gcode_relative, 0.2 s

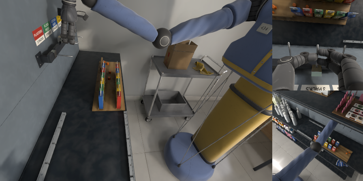R 1103 -318 298, 12 2 -99, 10 99 4, 0, tips 0 -11 158, 15 9 159, -15 9 160. Base. Camera 974 444 583, -29 -73 -63, -96 25 14

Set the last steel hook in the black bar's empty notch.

G91 G1 X6.8 Y-0.3 Z-5.1 A0.4 B4.3 C0.0 S0.0
